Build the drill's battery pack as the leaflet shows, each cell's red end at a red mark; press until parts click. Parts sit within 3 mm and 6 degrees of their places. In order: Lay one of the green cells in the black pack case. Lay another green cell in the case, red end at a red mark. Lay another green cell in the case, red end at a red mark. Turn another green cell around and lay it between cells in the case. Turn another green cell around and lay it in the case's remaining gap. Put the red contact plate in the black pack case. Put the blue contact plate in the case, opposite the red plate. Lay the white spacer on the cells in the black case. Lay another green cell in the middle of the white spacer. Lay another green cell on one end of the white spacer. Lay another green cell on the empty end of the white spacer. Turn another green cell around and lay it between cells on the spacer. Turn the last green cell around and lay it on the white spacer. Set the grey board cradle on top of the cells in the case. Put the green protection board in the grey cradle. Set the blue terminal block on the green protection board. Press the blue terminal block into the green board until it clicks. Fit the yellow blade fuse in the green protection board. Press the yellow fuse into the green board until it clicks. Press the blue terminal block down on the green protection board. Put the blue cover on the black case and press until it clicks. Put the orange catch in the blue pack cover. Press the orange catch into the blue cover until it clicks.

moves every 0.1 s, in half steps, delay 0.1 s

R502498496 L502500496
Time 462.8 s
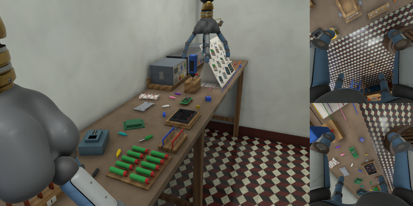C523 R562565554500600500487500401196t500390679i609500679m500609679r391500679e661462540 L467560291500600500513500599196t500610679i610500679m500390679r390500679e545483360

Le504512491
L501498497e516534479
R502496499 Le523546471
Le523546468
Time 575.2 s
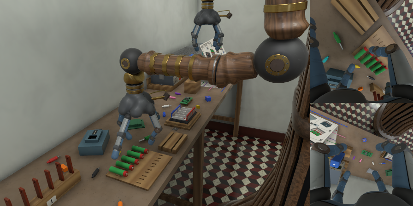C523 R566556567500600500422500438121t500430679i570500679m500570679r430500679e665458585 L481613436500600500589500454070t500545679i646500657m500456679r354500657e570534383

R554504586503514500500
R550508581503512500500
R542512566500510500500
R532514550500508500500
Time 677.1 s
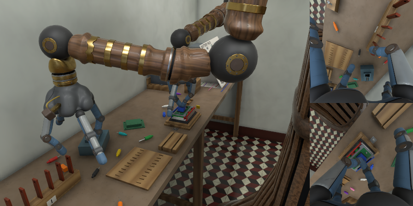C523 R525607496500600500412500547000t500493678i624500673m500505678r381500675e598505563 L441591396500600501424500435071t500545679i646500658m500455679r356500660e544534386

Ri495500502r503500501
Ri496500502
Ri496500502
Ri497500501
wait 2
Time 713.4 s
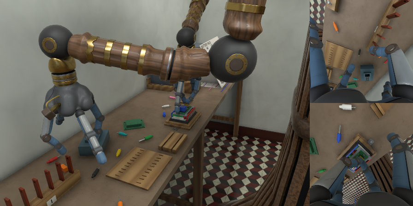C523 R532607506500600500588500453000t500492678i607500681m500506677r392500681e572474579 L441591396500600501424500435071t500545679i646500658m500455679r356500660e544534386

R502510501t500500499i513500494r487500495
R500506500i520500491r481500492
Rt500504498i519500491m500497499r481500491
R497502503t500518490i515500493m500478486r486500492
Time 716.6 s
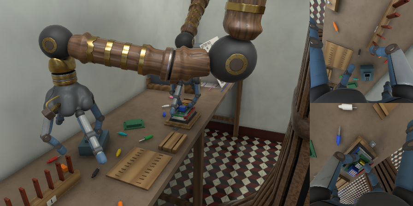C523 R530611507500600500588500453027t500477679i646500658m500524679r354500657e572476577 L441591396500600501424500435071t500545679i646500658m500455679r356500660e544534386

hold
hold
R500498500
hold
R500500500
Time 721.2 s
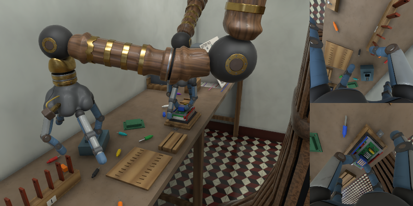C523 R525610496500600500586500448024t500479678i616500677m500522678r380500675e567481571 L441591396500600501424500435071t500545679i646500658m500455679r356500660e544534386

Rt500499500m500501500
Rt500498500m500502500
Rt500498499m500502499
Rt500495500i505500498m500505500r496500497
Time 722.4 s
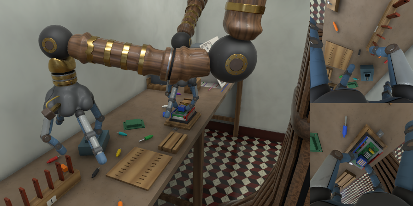C523 R525610496500600500586500448039t500471679i643500660m500529679r360500663e567481571 L441591396500600501424500435071t500545679i646500658m500455679r356500660e544534386

R503498500r494500495 L502498501t500496499m500502500r498500498
R503486500i501500499 L500500513500502500500t500497499
R502468501i505500496 L499500530500506500500t500494498i498500501m500506498r500500499
R502442501500504500500i505500496r497500497e506476521 L496504559500516500500t500498500i500500499m500503500r497500497
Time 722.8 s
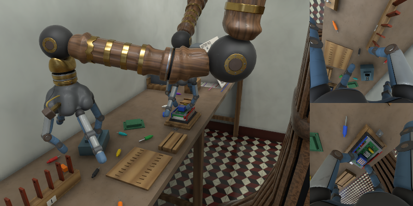C523 R525607496500600500586500448040t500471679i642500661m500529679r356500659e567480572 L441591398500600501424500436066t500542679i646500658m500457678r357500661e544534386

R505416504498508499500 L491508583500526500500t500498499i500500499m500503499r497500497
R510402510498510499500 L491510599499536502500t500501501i502500498m500499501r495500495
R512400517500512500500r497500497 L490512609499544502500t500499500i501500500m500501500
R518402528500514500500 L490516609500548500500t500496499i499500502m500505499r497500498
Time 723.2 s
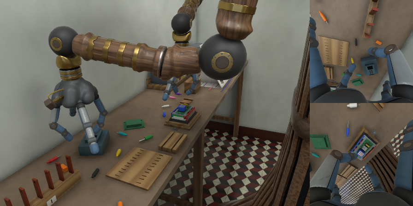C523 R526589498500600499582500443040t500471679i645500659m500529679r357500660e569472578 L438593417500600500411500455062t500541678i645500657m500459678r359500662e540533389

R525406539501516498500 L487520606502548501500t500499500i500500501m501500500r495500495
R535416552501518498500 L490524600502544501500t500497499i498500502m500504499r496500497
R539426563498520499500 L490526593502538501500t500503501i501500499m500497501r496500497
R544440573498520499500 L493530575502528501500m500498501
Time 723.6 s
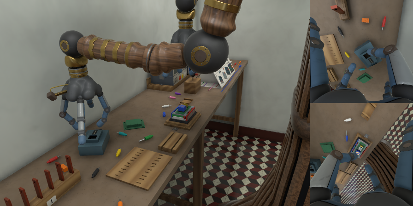C523 R532569508499600500574501433040t500471679i645500659m500530679r357500660e579459588 L435599440500600499401500488056t500538678i644500659m500462677r356500659e532530396

R549452579501520498500 L496532551502518501500
R552462582501522498500 L500528528502510501500
R552468585501522498500 L500518510502506501500
R553476586501522498500 L502510501
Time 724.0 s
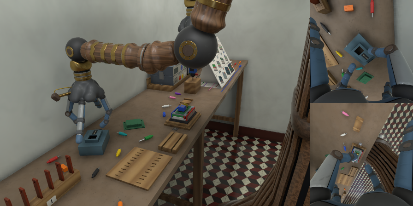C523 R542560526499600500562500422040t500471679i645500659m500530679r357500660e599446598 L434605451500600499400500501061t500541679i645500659m500460678r355500659e526528401

R554482586500522497500
R551486586500522500500e600456505
R551490589500522500500e599458499
R554494589501520498500e590462494
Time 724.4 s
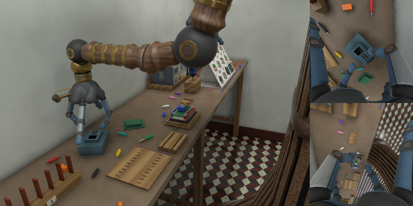C523 R552556543500600500550500414040t500470679i645500659m500530679r357500660e623435601 L434606451500600499400500502061t500541679i645500659m500460678r355500659e526528401

R552494587501520498500e580460491
R552496587500520500500e573460488 Le491498495
R552498587500520500500
R552502587501518498500
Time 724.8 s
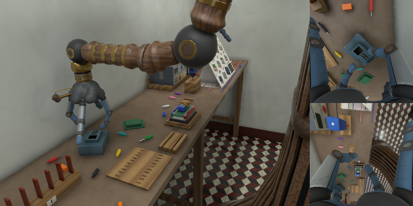C523 R565555566500600499534499406040t500470679i645500659m500530679r357500660e642426599 L434606451500600499400500502061t500541679i645500659m500460678r355500659e526528400

R552504587503516500500
R552506582502514501500 L500498497
R548508576500512500500
R539512563501510498500
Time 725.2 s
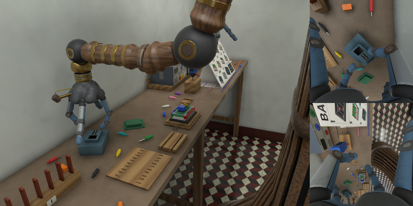C523 R577557585500600499523499403040t500470679i645500659m500530679r357500660e655420595 L434606451500600499400500502061t500541679i645500659m500460678r355500659e525528400

R529514547503506500500
R518512528502504501500
R510510513
R505506504
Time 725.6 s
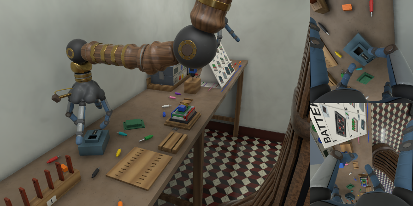C523 R582560595499600499518499402040t500470679i645500659m500530679r357500660e660420593 L434606451500600499400500502061t500541679i645500659m500460678r355500659e525528400

hold
hold
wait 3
R499496494
hold
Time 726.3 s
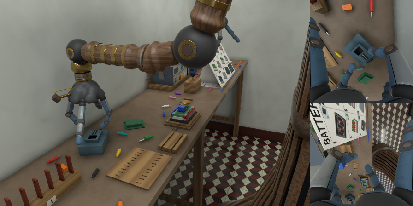C523 R582561595500600500519500402040t500470679i645500659m500530679r357500660e660420593 L434606451500600499400500502061t500541679i645500659m500460678r355500659e525528400

hold
hold
Rt500496502m500504502
Rt500477506m500523506
Rt500452507m500552507
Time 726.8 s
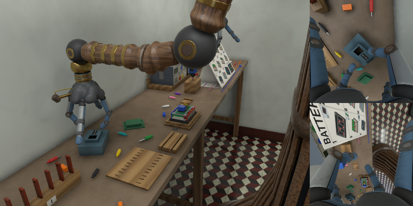C523 R582561595500600500519500402041t500470679i645500659m500530679r357500660e660420593 L434606451500600499400500502061t500541679i645500659m500460678r355500659e525528400

Rt500437501m500569500
Rt500445495m500559494
Rt500465493
Rt500482495
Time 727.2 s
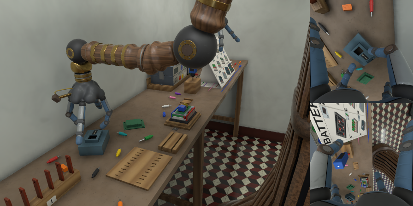C523 R582561595500600500519500402169t500406684i645500659m500595684r357500660e660420593 L434606451500600499400500502061t500541679i645500659m500460678r355500659e525528400

hold
hold
Rt500500499
Rt500506500m500499500r497500497
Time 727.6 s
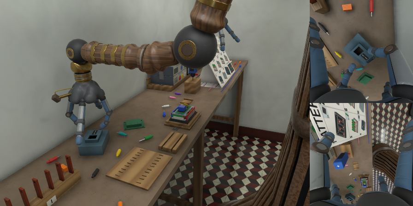C523 R582561595500600500519500402196t500389679i645500659m500609679r357500660e660420593 L434606451500600499400500502061t500541679i645500659m500460678r355500659e525528400

Rt500512500m500493500 L501508498
Rt500513501m500489500 L501518498
Rt500510500m500489499r497500497 L501526498503500500500
Rt500507500m500490499 L501530498
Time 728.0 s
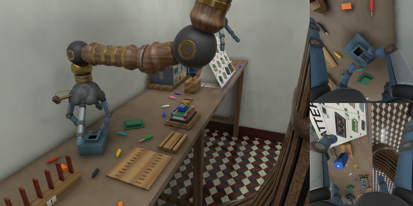C523 R582561595500600500519500402183t500400679i645500659m500602680r357500661e660420593 L434608451500600499400500502061t500541679i645500659m500460678r355500659e525528400

Rt500505500m500489500 L501528498
Rt500505500m500488500 L501522498
Rt500506500m500488500 L501516498
Rt500507500m500488500 L501510498
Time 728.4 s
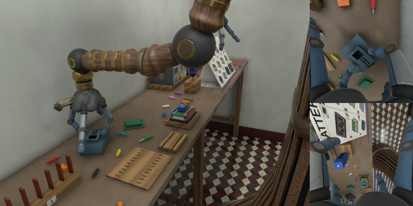C523 R582561595500600500519500402164t500407679i645500659m500591679r358500661e660420593 L434614452500600500400500502061t500541679i645500659m500460678r355500659e524528400

Rt500507500m500488500 L501504498
Rt500508500m500488500
Rt500508500m500488500 Lt500499500m500501500
Rt500508500m500488500 Lt500494500m500506500
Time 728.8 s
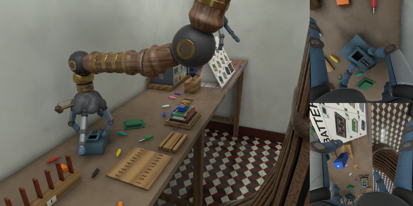C523 R582561595500600500519500402138t500417679i645500659m500574679r358500661e660420593 L435616452500600500400500502061t500541679i645500659m500460678r355500659e524528400

Rt500508500m500488500 Lt500489500m500511500
Rt500508500m500488500 Lt500497500i501500499m500502500
Rt500509500m500488500 Lt500493497i499500501m500511496r501500501
Rt500511500m500488500 Lt500489495i495500504m500517492r505500504
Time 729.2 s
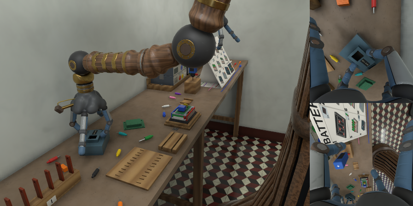C523 R582561595500600500519500402114t500427679i645500659m500560679r358500661e660420593 L435616452500600500400500502048t500533679i645500659m500466679r355500659e524528400

Rt500512500m500488499 Lt500485493i492500507m500522490r509500507
Rt500512500m500489495 Lt500486494i491500507m500520491r509500507
Rt500513500m500495499 Li492500506r508500506
Rt500513499m500496496 Li492500506r508500505
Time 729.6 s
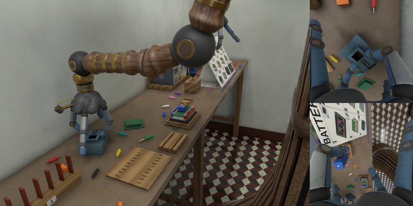C523 R582561595500600500519500402086t500441679i645500659m500546678r358500661e660420593 L435616452500600500400500502044t500532678i637500665m500468677r363500665e524528400

Rt500513495 Li492500505r508500505
Rt500502499i501500499m500494496r497500497 Lr508500505
Rt500499501m500499499r496500496 Li497500502r508500505
Rt500503498 Lt500485493i496500502m500522490r507500504
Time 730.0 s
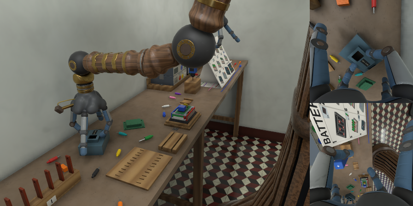C523 R582561595500600500519500402067t500455676i645500659m500542674r358500661e660420593 L435616452500600500400500502044t500532678i629500671m500468677r371500670e524528400

Rt500508497i501500499m500495498r496500497 L500488497t500475487i497500502m500535480r504500502
Rt500503498i502500498m500501500r495500496 L501472498t500469481i498500501m500543471r502500501
Rt500501498i503500497 L512442502500502500500i498500501m500543471r503500501
L526414509500506500500t500469481
